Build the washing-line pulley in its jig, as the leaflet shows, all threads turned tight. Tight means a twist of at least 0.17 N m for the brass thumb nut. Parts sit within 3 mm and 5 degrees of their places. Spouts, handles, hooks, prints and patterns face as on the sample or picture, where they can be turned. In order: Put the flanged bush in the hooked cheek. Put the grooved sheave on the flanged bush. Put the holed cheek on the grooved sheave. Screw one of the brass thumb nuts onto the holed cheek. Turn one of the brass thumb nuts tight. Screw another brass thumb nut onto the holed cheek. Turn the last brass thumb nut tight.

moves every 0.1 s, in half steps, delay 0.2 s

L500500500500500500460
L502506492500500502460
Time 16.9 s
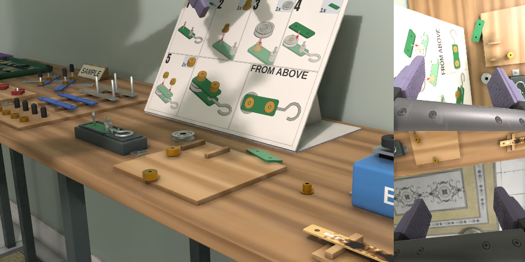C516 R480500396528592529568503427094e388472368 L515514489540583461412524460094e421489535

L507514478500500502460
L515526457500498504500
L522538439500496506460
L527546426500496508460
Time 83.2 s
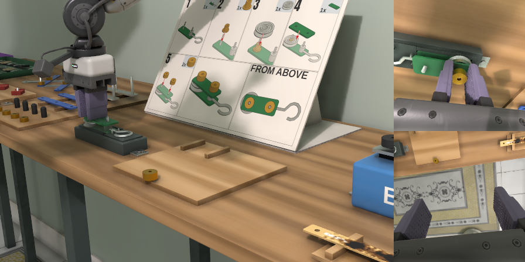C516 R480500396528592529568503427094e388472368 L450563497500600500433500574021e517472514

hold
hold
hold
L498480500
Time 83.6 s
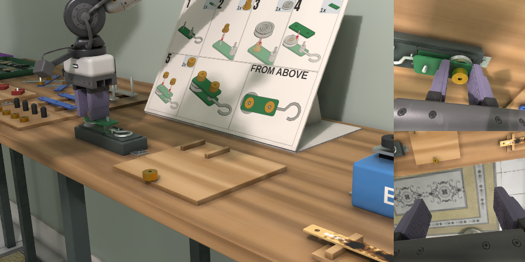C516 R480500396528592529568503427094e388472368 L450563497500600500433500575030e517472514

L500462498500496500504
L509456485500472500500
L516462467498448500500
L523474453498434500500
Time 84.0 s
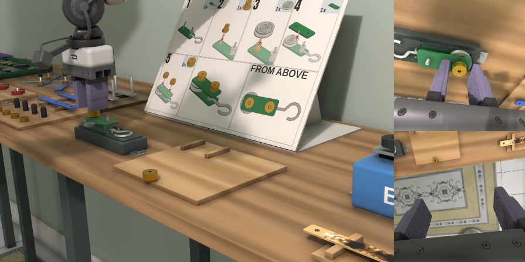C516 R480500396528592529568503427094e388472368 L451557496500600500427500569032e519470516

L525488447500430500500
L528496444500428500500
L528498442500428500500
L530500442500426500500
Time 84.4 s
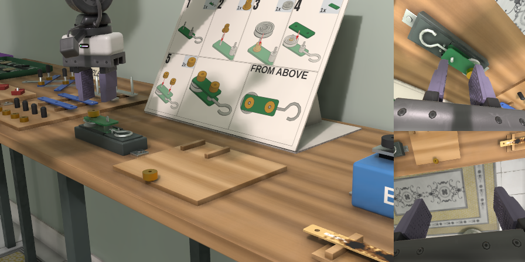C516 R480500396528592529568503427094e388472368 L456553485500600500403500524034e520468519

L528502442500426500500
L528504442500428500500
L528504442500428500500
L528502444498428500500
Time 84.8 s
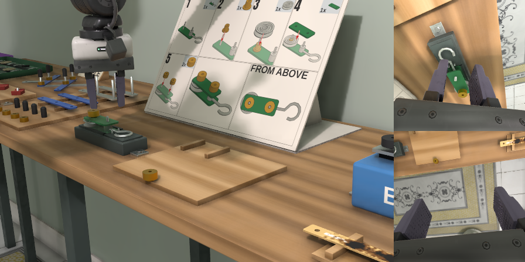C516 R480500396528592529568503427094e388472368 L462553472500600500405500469034e518470519

L528502444498428498500
L528504444500428500500
L528504442500428500500
L530504442500428500500
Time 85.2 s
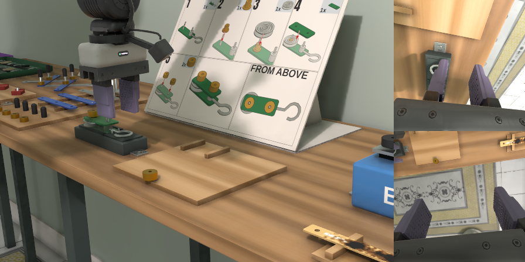C516 R480500396528592529568503427094e388472368 L469554458500600500440500420034e515473517

L528504442500428500500
L528506444500428500500
L528508444500428498500
L527512446500430498500
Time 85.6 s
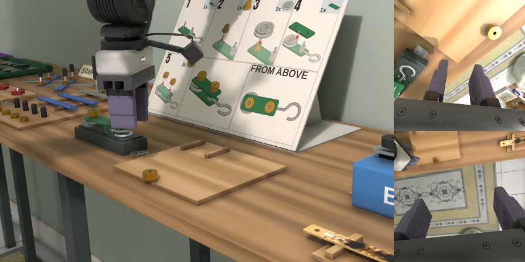C516 R480500396528592529568503427094e388472368 L475555446500600500491500400034e511478514

L525518449498434500500
L518520465498452500500
L509520481500472500500
L503512490500488500500
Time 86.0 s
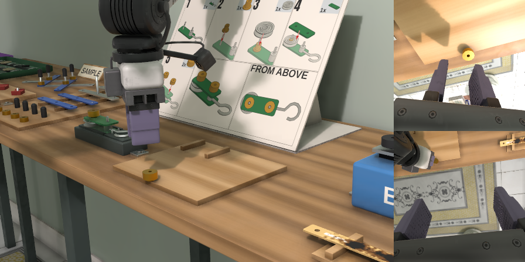C516 R480500395528592529568503427094e388472368 L480559437500600500530500405034e505483509

hold
hold
hold
L502510500500484500500
L502520498500470500500
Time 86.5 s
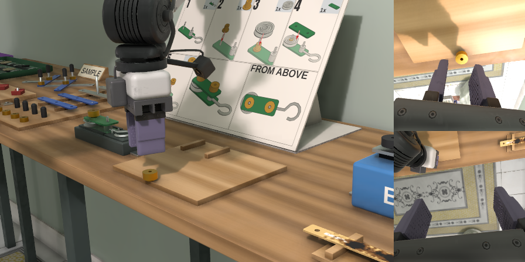C516 R480500396528592529568503427094e388472368 L480560436500600500536500407034e504483508

L502524496500464500500
L502524496500464500500
L502526498500470498500
L500528500500478498500
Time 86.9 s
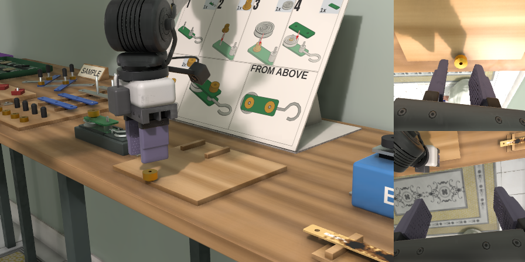C516 R480500396528592529568503427094e388472368 L481565435500600500557500418034e499486508

L500526500500488500500
L500520500
L500512500
hold
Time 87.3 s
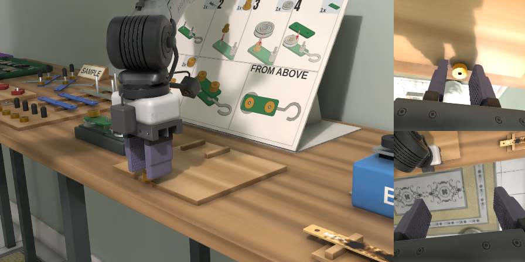C516 R480500396528592529568503427094e388472368 L481570435500600500566500425034e496488507

L500500500
hold
L500500500500500500466
hold
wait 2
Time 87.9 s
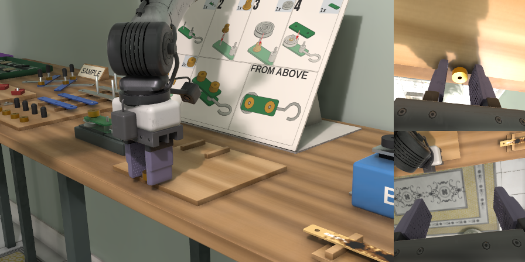C516 R480500396528592529568503427094e388472368 L481571435500600500566500424034e496488507

hold
hold
hold
hold
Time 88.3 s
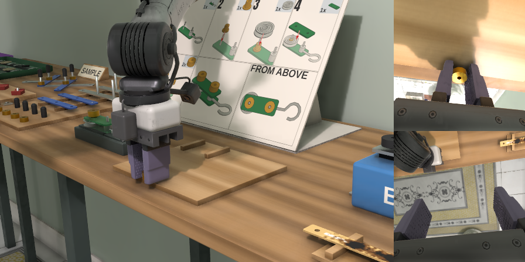C516 R480500396528592529568503427094e388472368 L481571435500600500566500424021e496488507

L500482500500498500500
L498466502500490500500
L493454520500468500500
L483450541500448500500
L474460561500438500500
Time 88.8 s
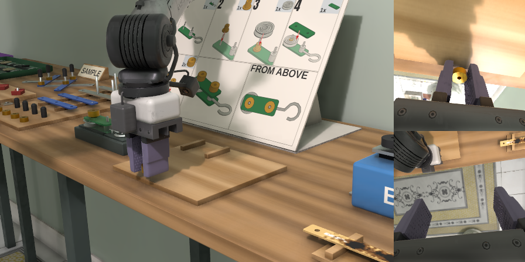C516 R480500395528592529568503427094e388472368 L480564436500600500574500432021e497488511

L470474570500434500500
L467484574500432500500
L467490574500432500500
L469494576500432500500
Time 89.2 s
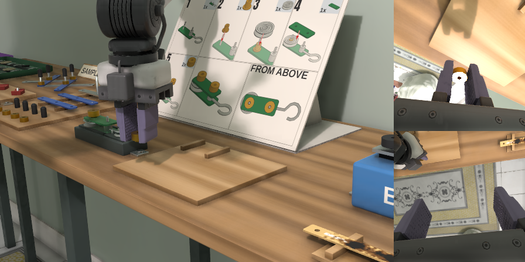C516 R480500396528592529568503427094e388472368 L474558450500600500597500474021e491488527

L467496576500434500500
L467496576502434500500
L467496576502434500500
L467498574500434500500
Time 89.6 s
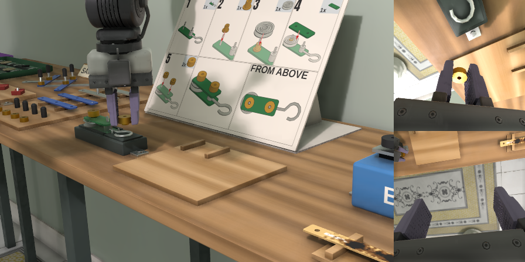C516 R480500396528592529568503427094e388472368 L467556467500600500597500524021e480486544

L467500572500436500500
L472504566500442500500
L477506555500450498500
L484510537500466498500
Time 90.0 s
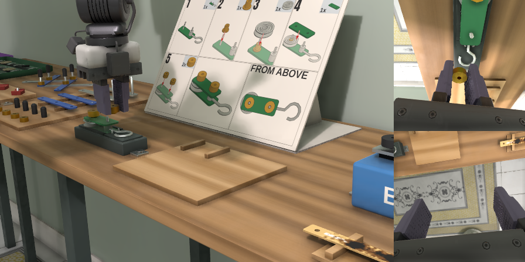C516 R480500396528592529568503427094e388472368 L461556481499600500578500562021e467481558

L491514521500484500500
L497510510500494500500
hold
hold
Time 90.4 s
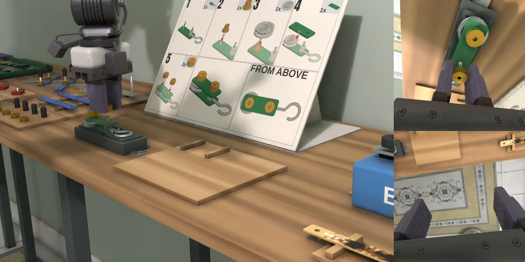C516 R480500396528592529568503427094e388472368 L458559488500600500563500578021e461478563

hold
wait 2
L500502498
L500504498
L500506498
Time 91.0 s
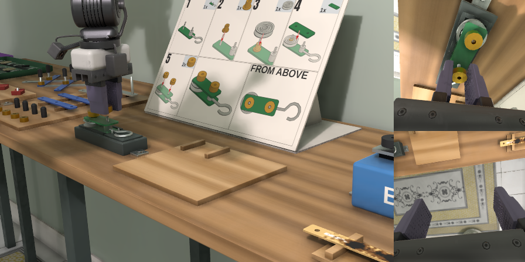C516 R480500396528592529568503427094e388472368 L458559488500600500563500578021e461479562

L500508500
L500508500
L500508500
L500508500
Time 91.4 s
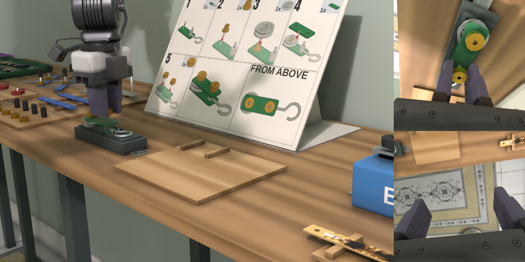C516 R480500396528592529568503427094e388472368 L458560488500600500563500578021e460479562

L500508500
L500506500
hold
L500500500
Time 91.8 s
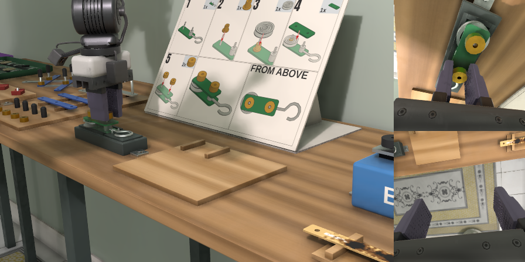C516 R480500396528592529568503427094e388472368 L458562488500600500563500578021e460480561

hold
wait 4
L500500500500548500500
L500500500500594500500
L500500498500612500500
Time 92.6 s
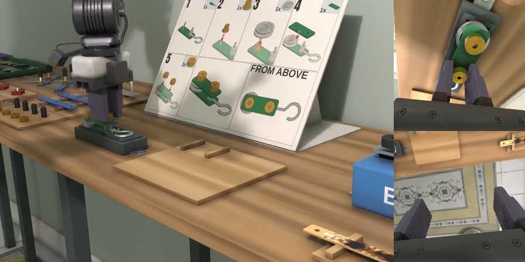C516 R480500396528592529568503427094e388472368 L458562488500600500580500560021e464479561

L500500498500614500500
L500500498500614500500
L500500498500612500500
L500500498500612500500
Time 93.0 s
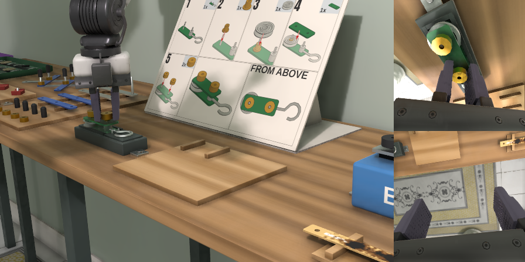C516 R480500396528592529568503427094e388472368 L458562488500600500600500490021e482478556

L500500498500614500500
L500500498500614500500
L500500498500614500500
L500500498500614500500
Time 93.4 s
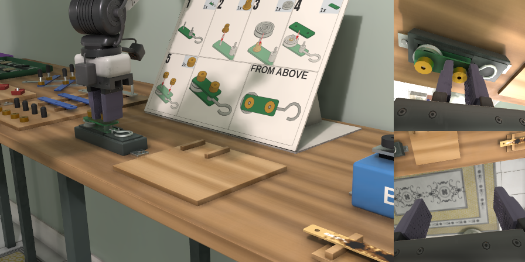C516 R480500396528592529568503427094e388472368 L458562488500600500550500413021e495476549

L500500498498612500500
L500500498498614500500
L498500498500614500500
L498500498500614500500
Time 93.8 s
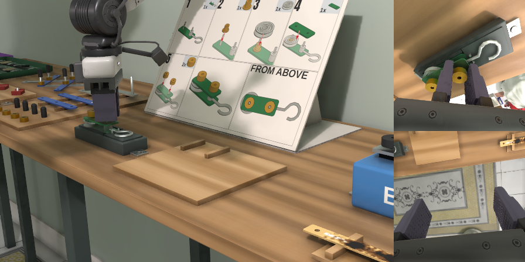C516 R480500396528592529568503427094e388472368 L458562488500600500477500403021e505474541

L498500498500614500500
L498500498500614500500
L498500498500612500500
L498500498500612502500
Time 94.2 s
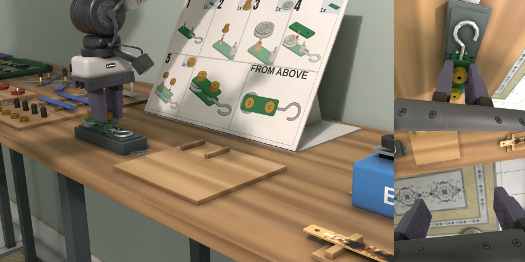C516 R480500396528592529568503427094e388472368 L458562488500600500412500453021e512472531

L498500498500614502500
L498500498500614500500
L498500498500614500500e527488428
L498500498500614500500
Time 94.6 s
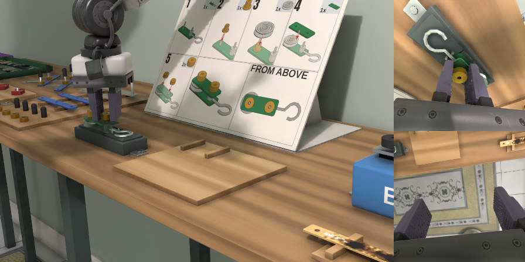C516 R480500396528592529568503427094e388472368 L458562488500600500406500535021e518470519

L498500498500606500510
L500500498500572500507
L500500498500532500500
L500500498500504500500
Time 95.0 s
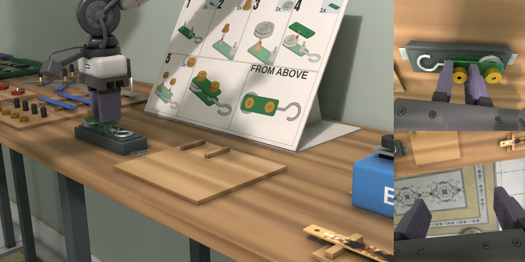C516 R480500396528592529568503427094e388472368 L458562488500600500456500590027e522468504

L498500500500484500500
L498500500500442500500
L500500500500402500500
L502500502500384500500
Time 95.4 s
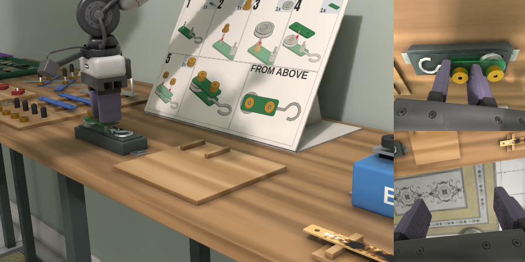C516 R480500395528592529568503427094e388472368 L458562487500600500441500581028e521468507

L502500502498380500500
L500500500498380500500
L500500502500382500500
L500500500500382500500
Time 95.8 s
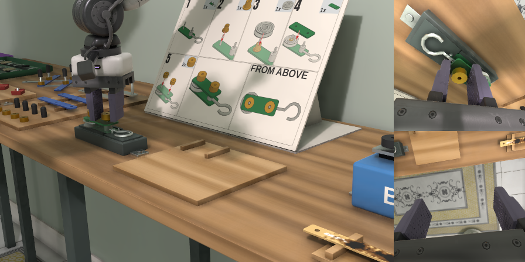C516 R480500396528592529568503427094e388472368 L458562488500600500400500505028e517471523

L500500500500382500500
L500500500500380500500
L500500500500380498500
L500500500500382498500
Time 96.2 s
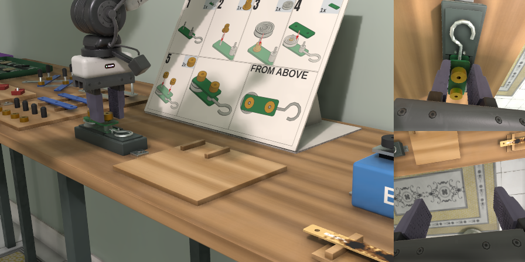C516 R480500396528592529568503427094e388472368 L458562488499600500434500425028e510473535

L498500500498382500500
L500500500498382500500
L500500500500382500500
L500500500500380500500
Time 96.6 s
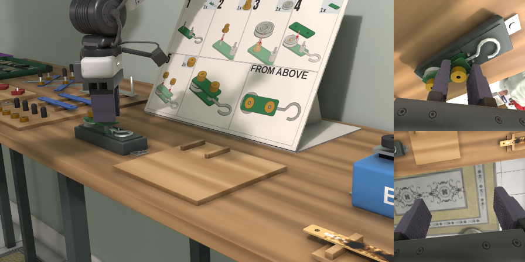C516 R480500396528592529568503427094e388472368 L458562488500600500527500404028e501475544

L498500500500380500500
L500500502500382500500
L500500500500382498500
L500500500500382498500
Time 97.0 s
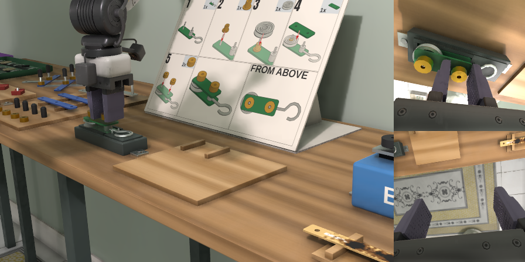C516 R480500396528592529568503427094e388472368 L458562488499600500587501451028e489477553

L498502500500380500500
L500500500500380500500
L500500500500382500500
L498500500500382500500
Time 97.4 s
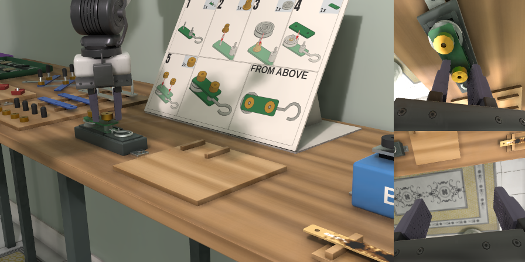C516 R480500396528592529568503427094e388472368 L458562488500600500588500548028e472479559

L498500500500382498485
L500500500500382498500
L500500500500388500500e393504487
L500500500500430500500
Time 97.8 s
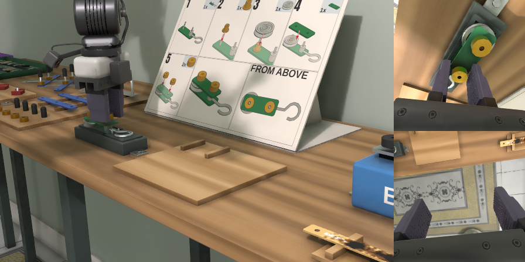C516 R480500396528592529568503427094e388472368 L458562488500600500518500598028e449480561

L500500500500476498500
hold
hold
L500500498500502500491
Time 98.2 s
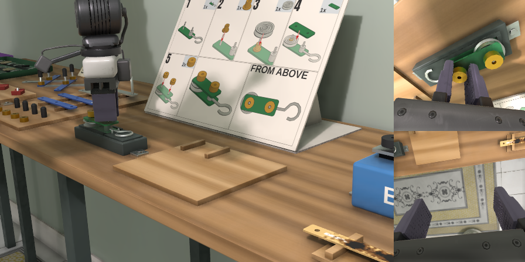C516 R480500396528592529568503427094e388472368 L458562488500600500498500600021e440480560

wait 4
L500500498
hold
L500500498
hold
hold
L500500498500550500500
L500500496500600500500
